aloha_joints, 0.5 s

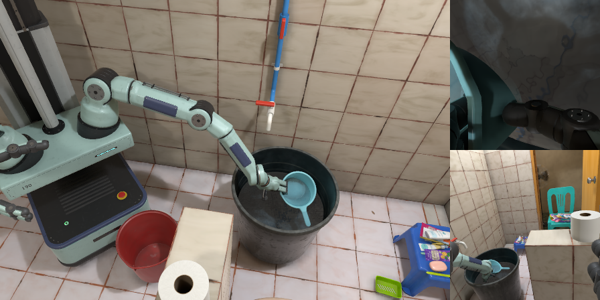R joints -11 0 -15 120 60 61 -33, 559 -104 991, 50 85 -19, 82 -53 -21, 152, tips 0 -92 177, 15 90 178, -15 90 178. L joints 45 82 2 47 109 -43 -107, 566 784 250, 0 56 -83, -73 -57 -39, 0, tips 0 -12 159, 15 -33 180, -15 -31 179. Torso joints 202. Camera 1227 -21 1644, -54 40 -74, 58 82 1
[0.785, 1.430, 0.034, 0.812, 1.905, -0.747, -1.863, 0.00, 0.000, -0.012, 0.159, 0.015, -0.033, 0.180, -0.015, -0.031, 0.179, -0.184, -0.008, -0.259, 2.100, 1.046, 1.060, -0.574, 1.00, 0.000, -0.092, 0.177, 0.015, 0.090, 0.178, -0.015, 0.090, 0.178, 0.202]

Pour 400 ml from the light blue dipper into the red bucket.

[0.765, 1.159, -0.032, 1.265, 1.735, -0.477, -1.608, 0.00, 0.000, -0.024, 0.149, 0.015, -0.014, 0.174, -0.015, -0.012, 0.174, -0.105, -0.009, -0.182, 2.101, 1.045, 1.063, -0.576, 1.00, 0.000, -0.092, 0.177, 0.015, 0.090, 0.178, -0.015, 0.090, 0.178, 0.202]
